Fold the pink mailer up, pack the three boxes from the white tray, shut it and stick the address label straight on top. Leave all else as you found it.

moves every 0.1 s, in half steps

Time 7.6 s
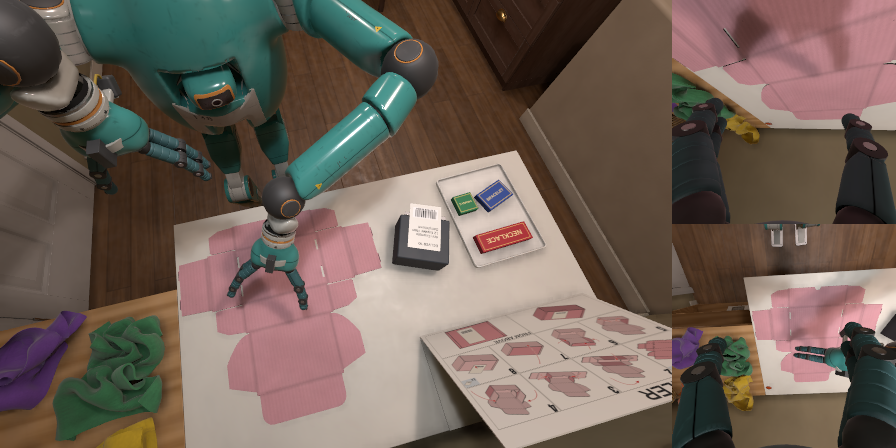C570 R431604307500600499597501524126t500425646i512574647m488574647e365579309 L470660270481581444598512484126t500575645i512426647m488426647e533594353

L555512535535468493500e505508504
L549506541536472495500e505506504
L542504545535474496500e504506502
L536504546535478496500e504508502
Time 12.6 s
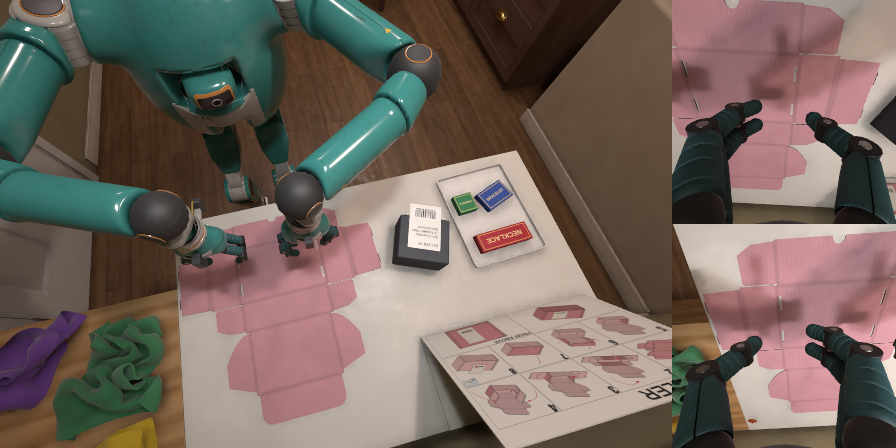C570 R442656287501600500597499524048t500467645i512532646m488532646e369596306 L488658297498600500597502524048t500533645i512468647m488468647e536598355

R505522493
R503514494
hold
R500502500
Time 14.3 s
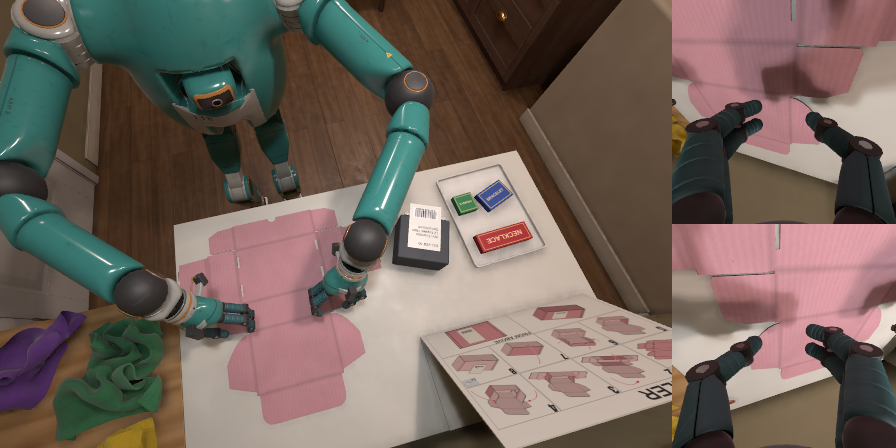C570 R448674251538590479590470533048t500467645i512532646m488532646e364613306 L502674265476590463594530512048t500533645i512468647m488468647e538613357

R504534475494500490500 L509536476
R502532492 L504536491497500502500
R502526499 L499526498
R501522502 L501520502
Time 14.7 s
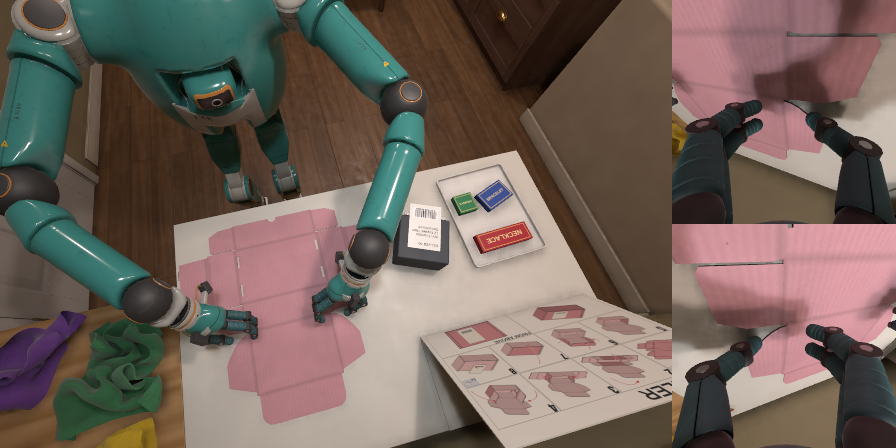C570 R449680249541588477589468533048t500467645i512532646m488532646e365618307 L502681263474588461594532511048t500533645i512468647m488468647e536618357

L500508500
L500506500
R500506500
R500506500500500500500
hold
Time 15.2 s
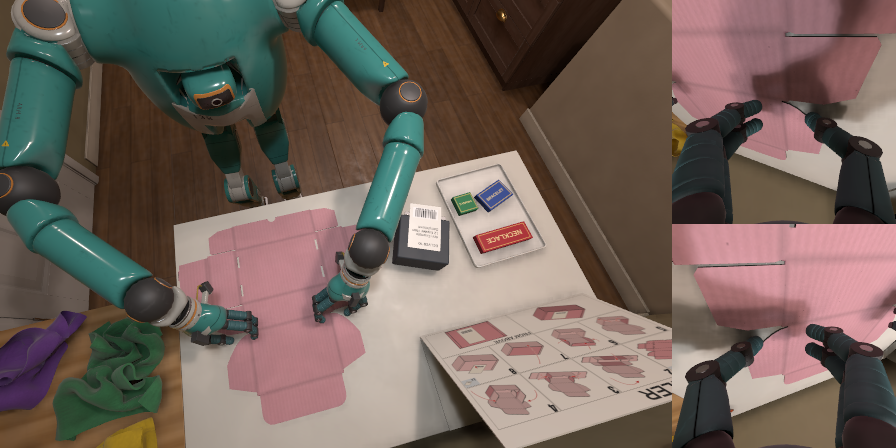C570 R449680249541588476589468533047t500468645i512532646m488532646e365618307 L502681263475588460594532511047t500532645i512468647m488468647e536618357

Rt500498501 Lt500502501
R499506503 L498504504
R498504508 L498504508
R497506518 L496506516t500502501
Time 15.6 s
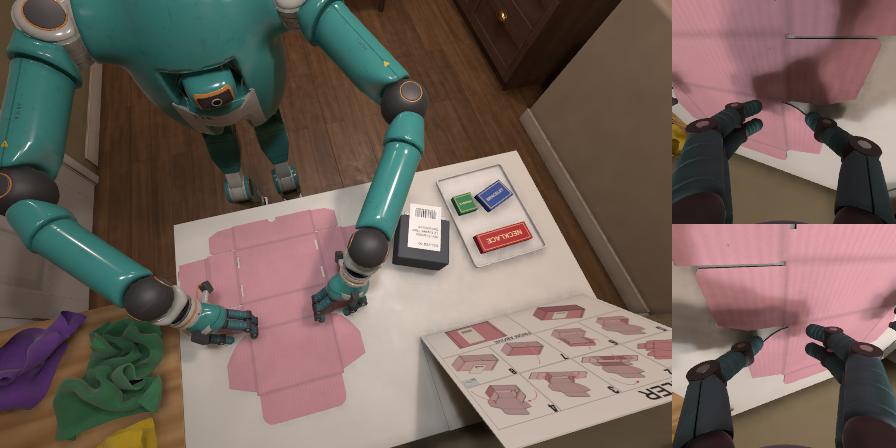C570 R448680250541588476589468534047t500468645i512532646m488532646e365618307 L502681263475588460594532511047t500532645i512468647m488468647e537618358

R495506526t500497501 L493506527
R491506540 L491506540
R487506549 L489506548
R484506556 L486506555t500503501e531488533
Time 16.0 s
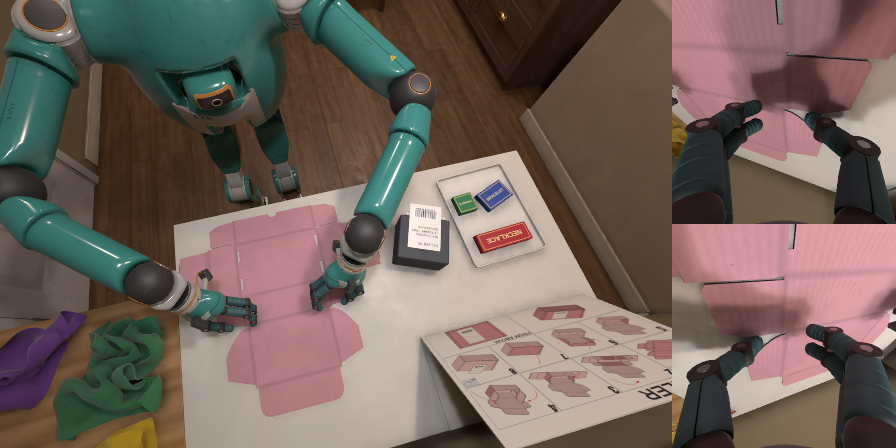C570 R447680257541588476589468534047t500468646i512532646m488532646e358618308 L500681271475588460594532511047t500532646i512468647m488468647e542618363

R483506558t500497501 L486506559
R483506558503500501500e465492504 L484506560t500504501
R485506557t500497501 L485506557t500504500
R490506546 L490506546
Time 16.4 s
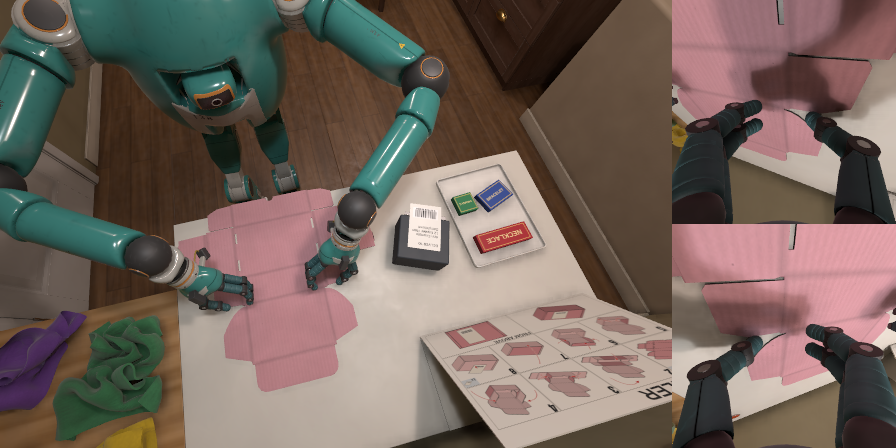C570 R444680269541588476588468534047t500467646i512532646m488532646e351616309 L497681282475588460594532511048t500533646i512468647m488468647e548615370

R490504531t500497500 L493504532
R494494517t500497500 L497494518
R496482509504500500500 L496482509504500500500t500502500
R490468515507498496500t500499500 L488470512507498496500t500500499
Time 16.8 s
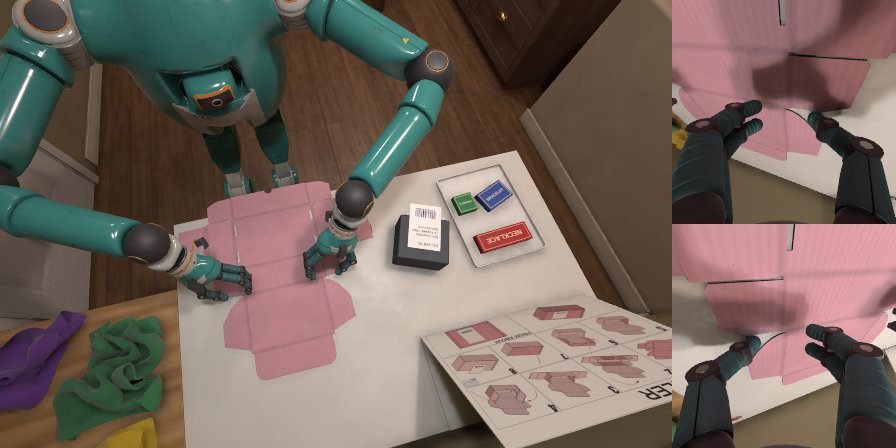C570 R443678274541588477588468533050t500465646i512532646m488532646e348615309 L496679287475589461594532511050t500536646i512468647m488468647e550613372

R479464531510498494500t500502499 L477468525514498492500t500498500
R464472554515498489500 L461476544523498489500
R455480570520498486500t500502500 L448486558529496486500t500498500
R452484579523496484500e425490530 L443492566531496482500e470478457
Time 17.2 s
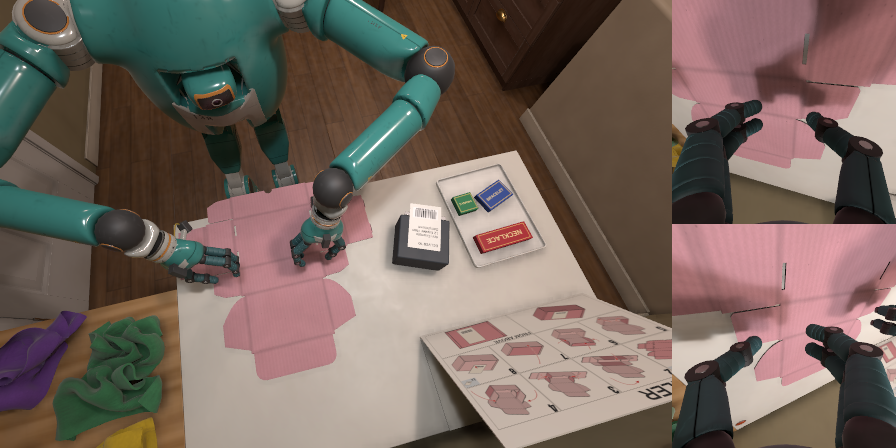C570 R436672285548587487585458531048t500467645i512532646m488532646e336613313 L489674296483595474596522517049t500534646i512468647m488468647e547609367

R451486582523496484500 L443494566533496481500
R449486583523496484500 L449496560530496485500
R450488585523496484500 L458498550525496488500
R451486582523496484500 L471498533517498490500
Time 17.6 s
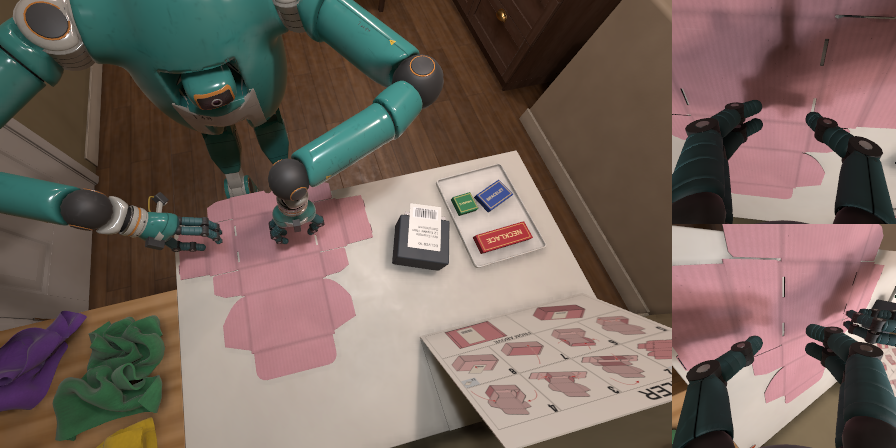C570 R425669304559581503578443525048t500467646i512532646m488532646e320610322 L478673310496600495597505523048t500533645i512468647m488468647e539606358

R451486582524496486500 L483498519510498494500
R456488575522496487500
R463490563518496487500e455480542
R474494543513498490500
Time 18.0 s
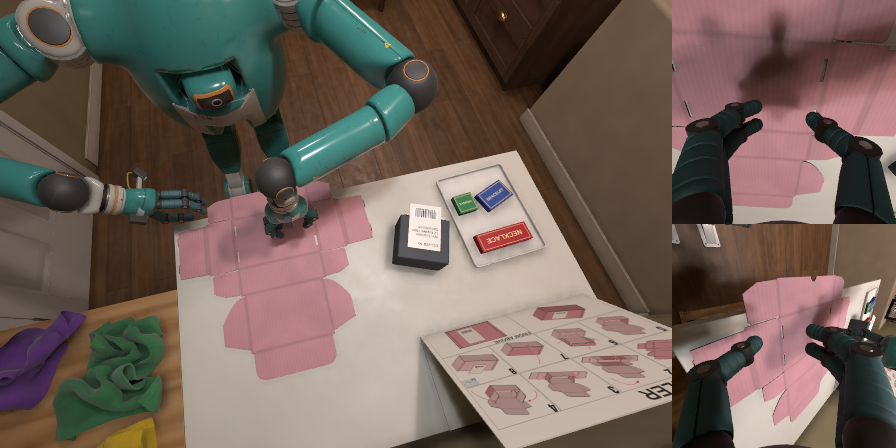C570 R416666320567573516571431517048t500467646i512532646m488532646e307607332 L476672312499600499597501524048t500533645i512468647m488468647e537606356

R486498524509498495500 L500500500
R494498510
hold
R500502500
hold
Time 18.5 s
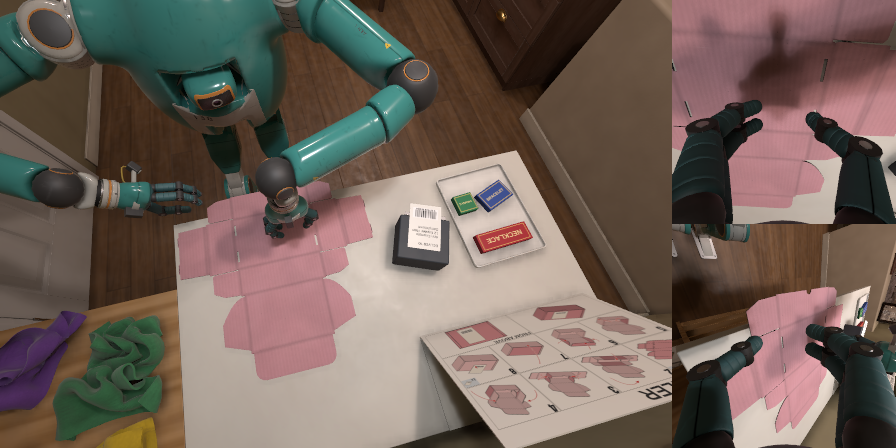C570 R414665324568571519569429515048t500467646i512532646m488532646e305606335 L476672312499600499597501524048t500533645i512468647m488468647e537606356

hold
hold
R500512507 L502514499500502500500
R500528516500502500500 L502528496
R501548522 L504540495500502500500
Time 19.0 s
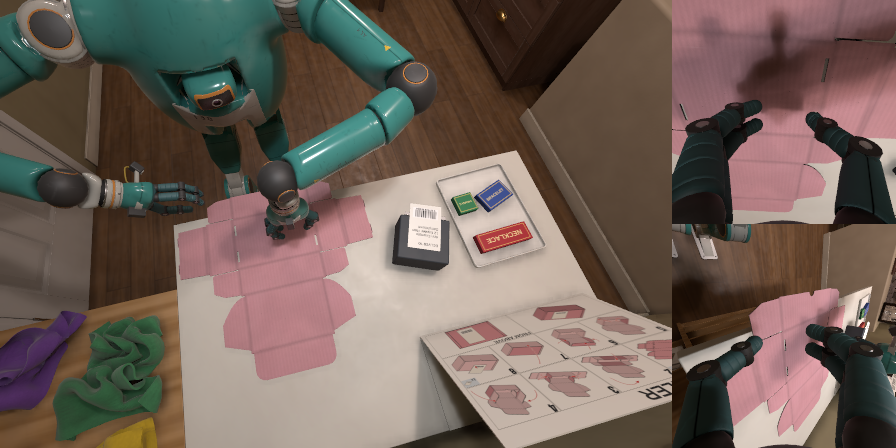C570 R414668325568571519569429514048t500467646i512532646m488532646e305607335 L477675312499600500597501523048t500533645i512468647m488468647e537608356

R503562521500502500500 L503544494
R510562517 L501538497
R518552510 L500524500
R527530507 L500514500
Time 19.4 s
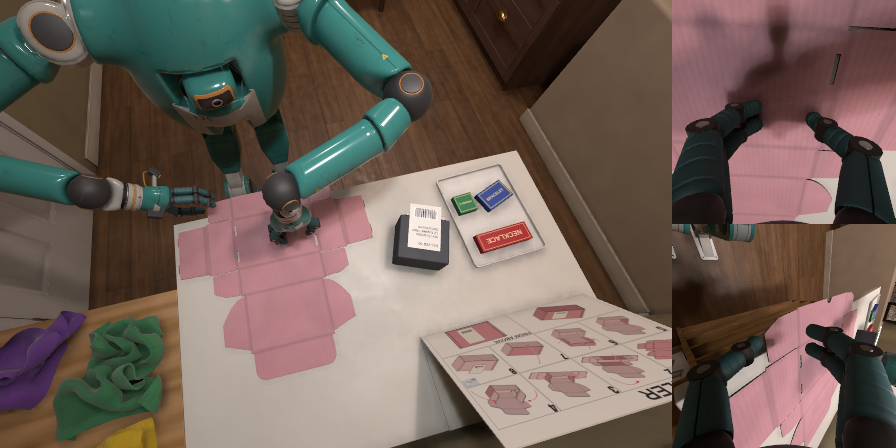C570 R416681329568571519569429514048t500467646i512532646m488532646e307615333 L477683311499600500597501523048t500533645i512468647m488468647e537612356

R532508507 L500510500
R533480504499500503500
R531460505498500508500 L502510499
R535450508496500514500e537476464
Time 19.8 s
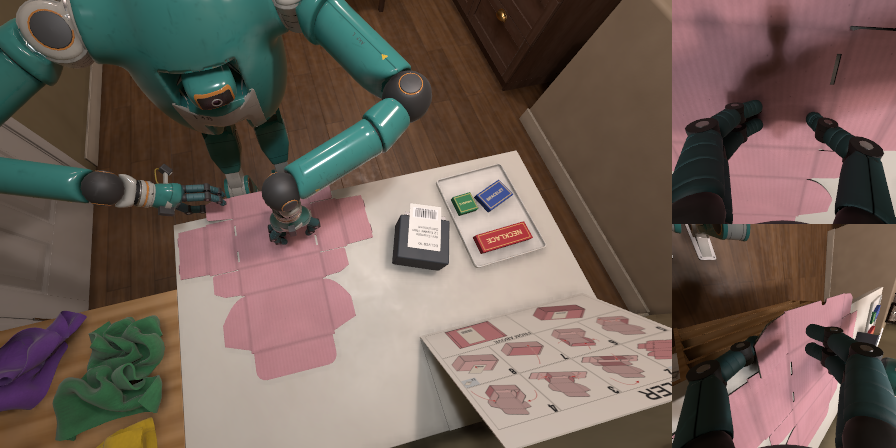C570 R423678331566573518571431514048t500466646i512532646m488532646e312617329 L477683311499600500597501523048t500533645i512468647m488468647e536612356

R538450510495500519500
R548460511495498524500 Lt500499501i500499500
R556472513495498526500
R561488513495500526500t500502499
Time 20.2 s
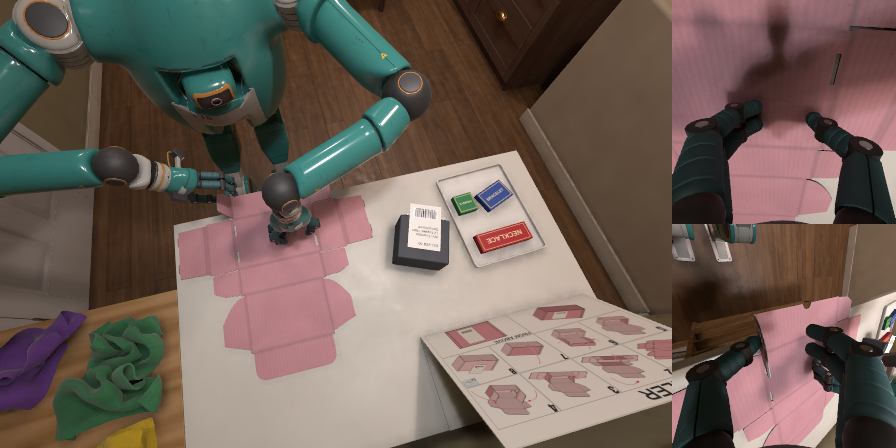C570 R433669333553583515582445517049t500466646i512532646m488532646e328614317 L477683311499600500597501523048t500533645i512468647m488468647e536612356

R564504514495500524500
R558520512496500516500 Lt500500501
R550530510497500511500
R536534507
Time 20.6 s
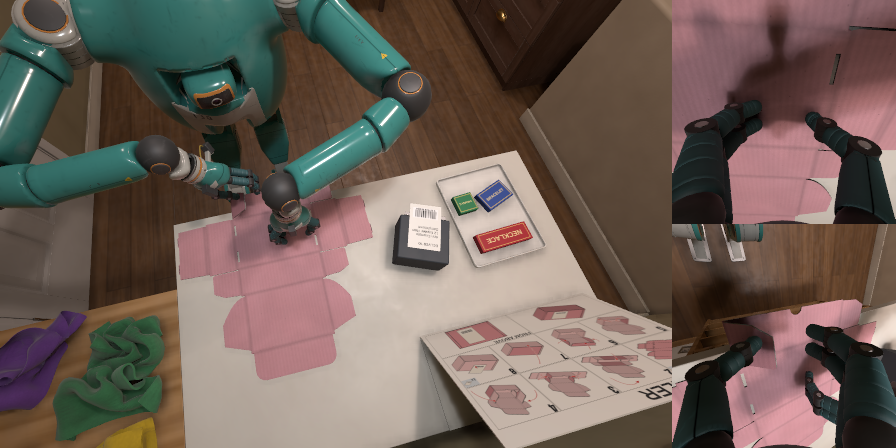C570 R445673336541590513589457519048t500467645i512532646m488532646e349617309 L477683311500600500597500523048t500533646i512468647m488468647e536612356

R525532504t500502500
R514522504
R505512501t500501500 Lm500500499
hold
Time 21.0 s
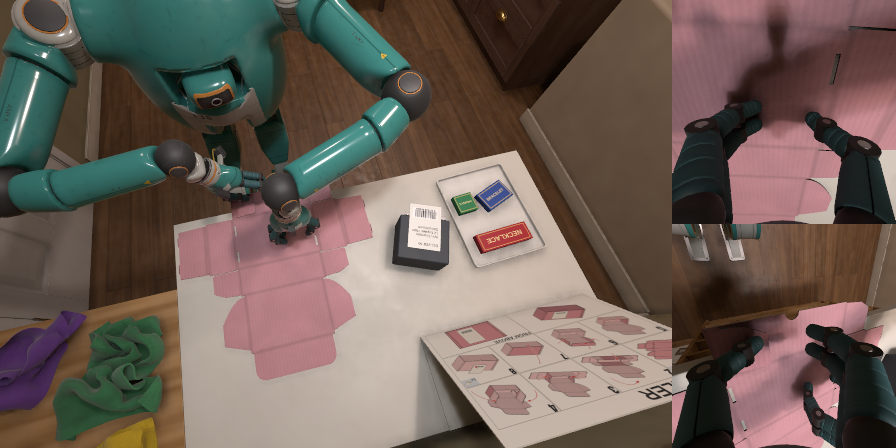C570 R449678337541591512589458519046t500469645i512532646m488532646e353621309 L477683311500600500597500523048t500533646i512468647m488468647e536612356

Rt500499500
R501502497 Lm500500501
R496496498t500498501
R488484495 Lt500501500
R477470493t500498501 Li500501500
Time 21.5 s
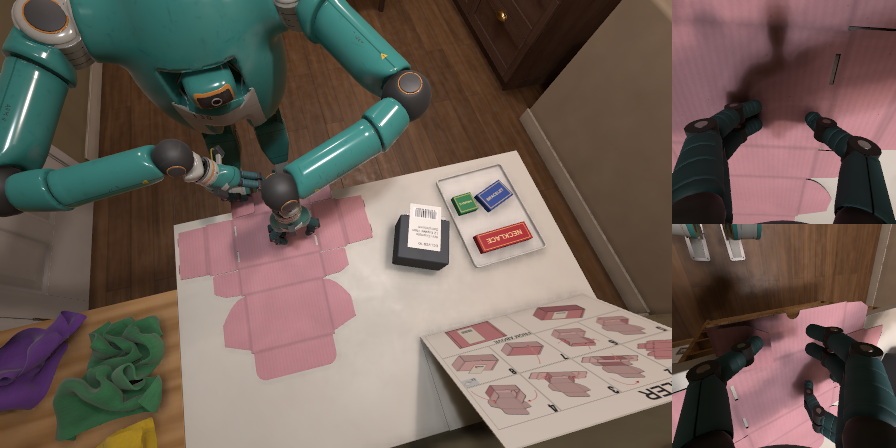C570 R447676336541591512589458519047t500468645i512532646m488532646e351620309 L477683311500600500597500523048t500533646i512468647m488468647e536612356

R462462490
R450462485
R448470486
R453482488e450470513
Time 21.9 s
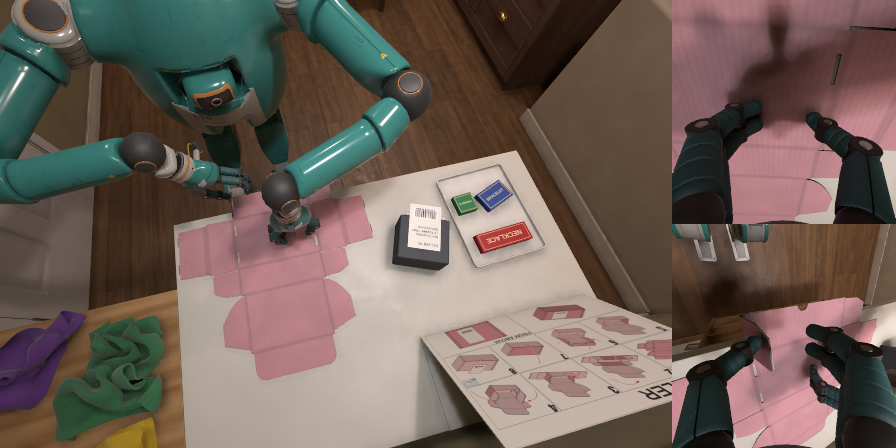C570 R437668334541590512589457518048t500466646i512532646m488532646e340613311 L477683311499600499597501523048t500533645i512468646m488468647e536612356

R469492490 Lm500499500
R485496495 Lt500500501
R495498499
hold
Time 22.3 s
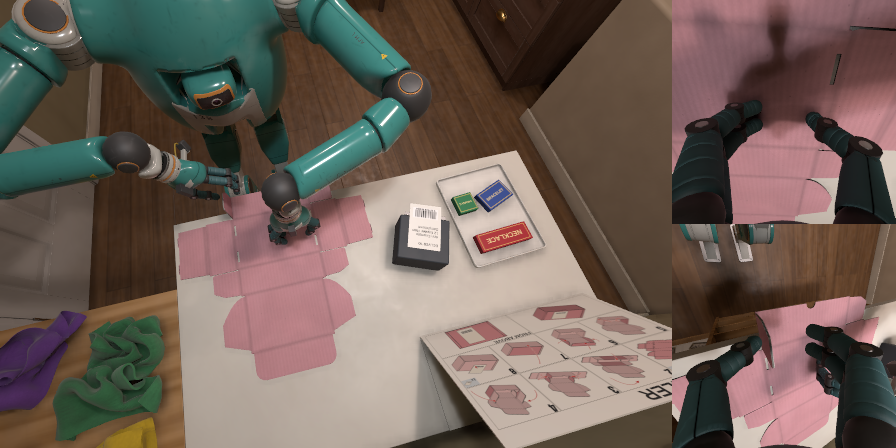C570 R433667333541590512589457519048t500466646i512532646m488532646e335610313 L477683311499600500597501523048t500533645i512468647m488468647e536612356

Li500499500
hold
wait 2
R501502497
R502502496 Lt500501501
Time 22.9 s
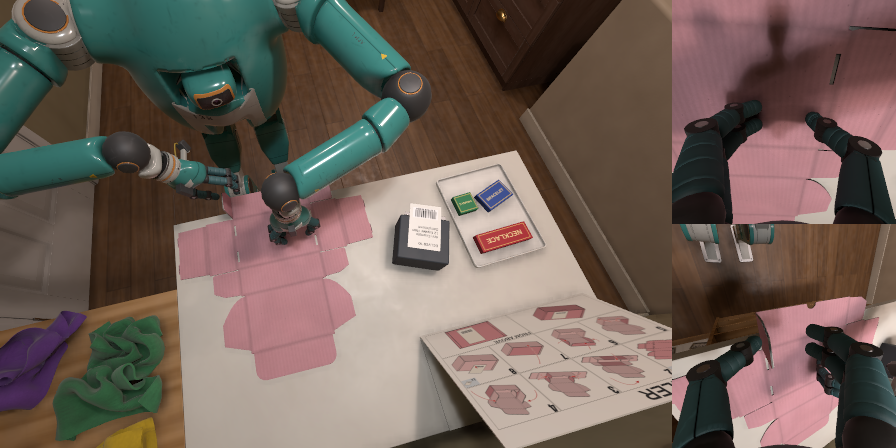C570 R433667333541590512589457519048t500466646i512532646m488532646e335610313 L477683311500600500597500523048t500533645i512468646m488468647e536612356

hold
hold
hold
R499498498499500505500
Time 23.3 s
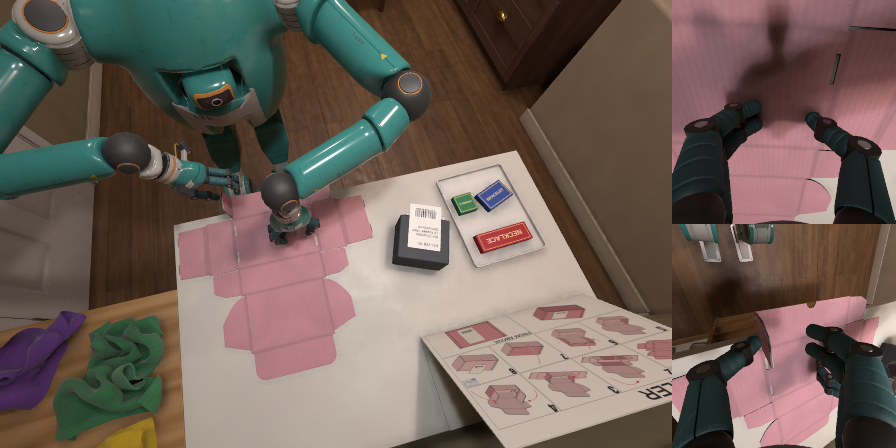C570 R433667333540591512589458519048t500466646i512532646m488532646e336610313 L477683311500600500597500523048t500533646i512468646m488468647e536612356

R501496497496498514500
R502496496494498522500
R502494496491500528500
R500492496490500534500
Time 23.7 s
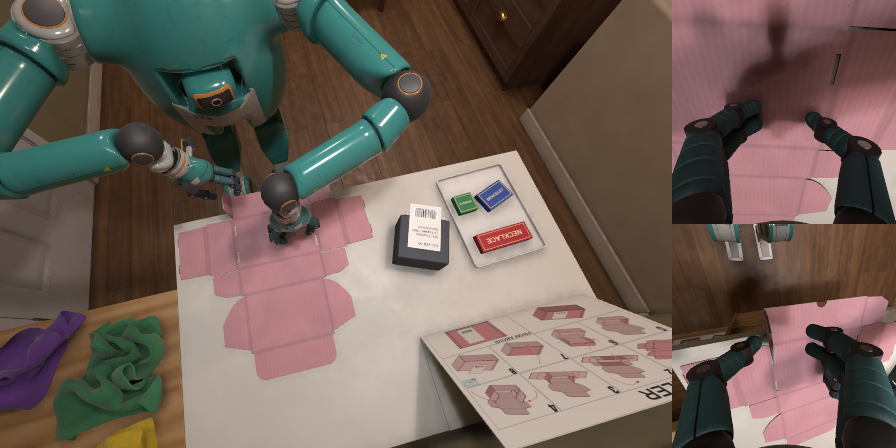C570 R433666332524597508595475521048t500466646i512532646m488532646e345607309 L477683311500600500597500523048t500533646i512468646m488468647e536612356

R500492496488500535500
R500500496490498531500
R502510496492498526500 Lm500501500
R502524496496500516500 Lt500502500
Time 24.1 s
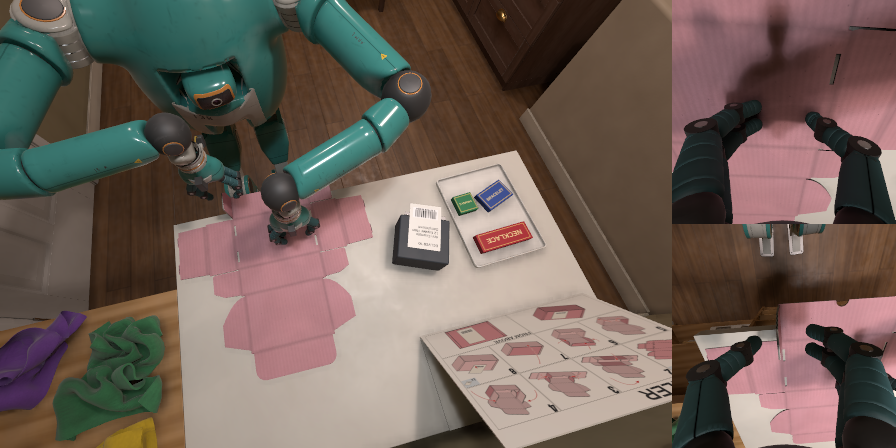C570 R432667331502600501597498523048t500466646i512532646m488532646e359602306 L477683311500600500597500523048t500533646i512468646m488468647e536612356

R502536499498500508500t500505499i500496500m500496500
R502542499t500506499i500495500m500495500
R500540500t500505500i500495500m500495500 Li500500501
R499528498t500504500i500495500m500495500 Lm500499500
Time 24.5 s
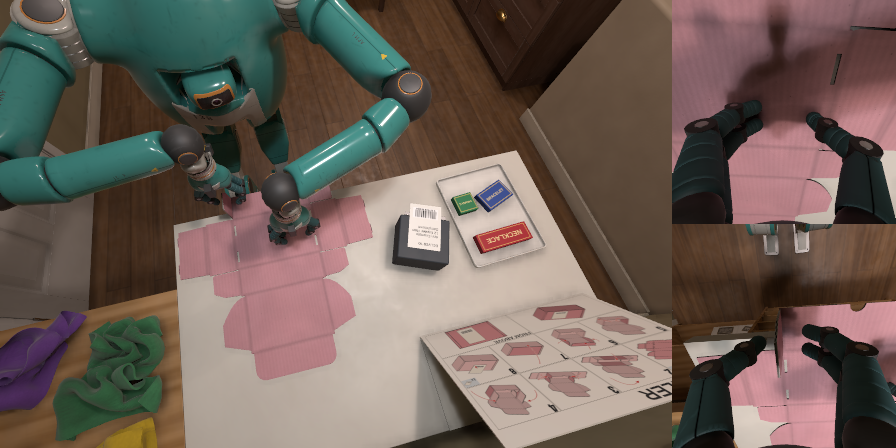C570 R432675331500600500597500523038t500472645i512527646m488527646e362607306 L477683311499600500597501523048t500534645i512468647m488468647e536612356

R501518497t500504500i500495500m500495500 Lt500501501
Rt500505500i500495500m500495500
R500502500t500505500i500495500m500495500
R499500498t500505500i500495500m500495500
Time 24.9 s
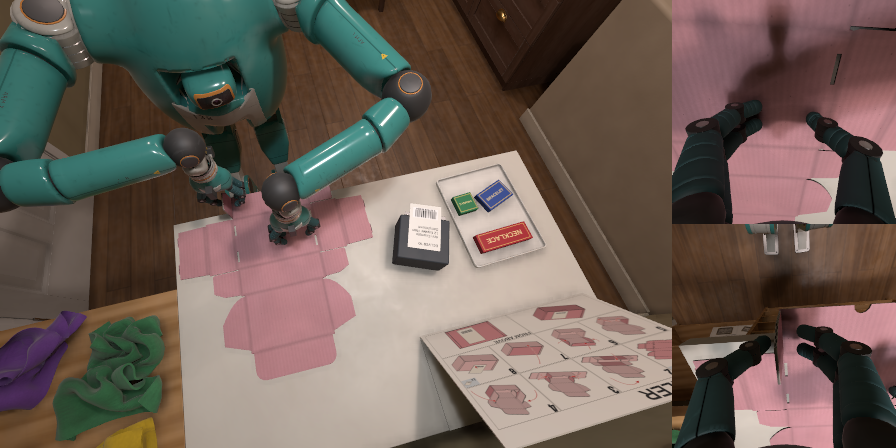C570 R432677331500600500597500523026t500478645i512521646m488521646e362608306 L477683311499600500597501523049t500533645i512468647m488468647e536612356

Rt500505500i500495500m500495500
R499500498t500505500i500495500m500495500 Lt500500501i500500499
Rt500504500i500495500m500495500
R499500498t500505500i500495500m500495500
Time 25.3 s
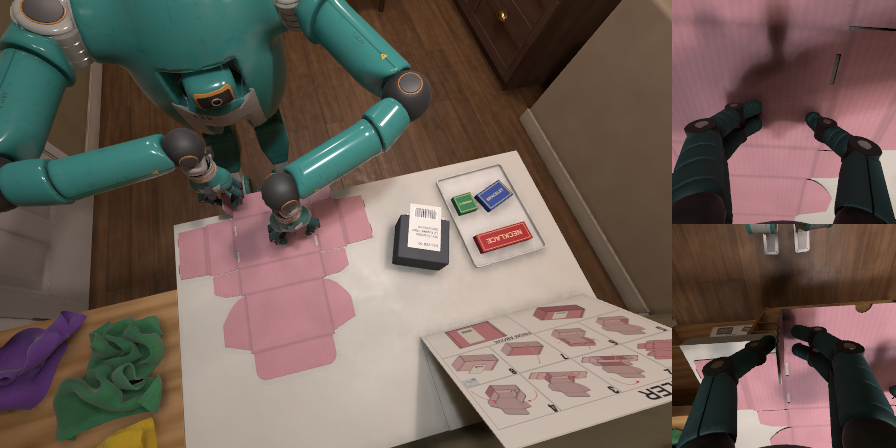C570 R432676331500600500597500523015t500483645i512515646m488515646e362608306 L477683311500600500597500523048t500533646i512468646m488468647e536612356

Rt500504500i500495500m500495500
R499502498t500504500i500495500m500495500 Li500500501
Rt500504500i500495500m500495500
Rt500504500i500495500m500495500
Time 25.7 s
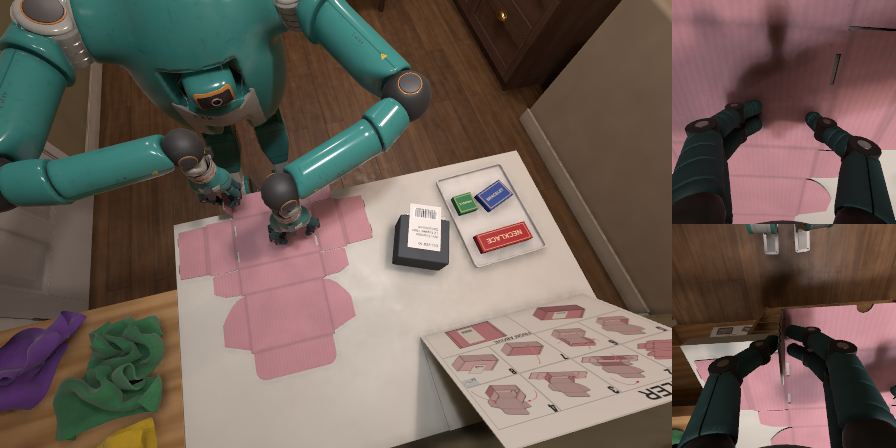C570 R431677331500600500597500523004t500488645i512510647m488510647e361608306 L477683311500600500597500523048t500533646i512468647m488468647e536612356

R499500498t500505500i500495500m500495500
Rt500505500i500495500m500495500 L502502499t500501500
Rt500502499i500498499m500498499 L500492500i500499500
Rt500506496i500495497m500495497 L500470500
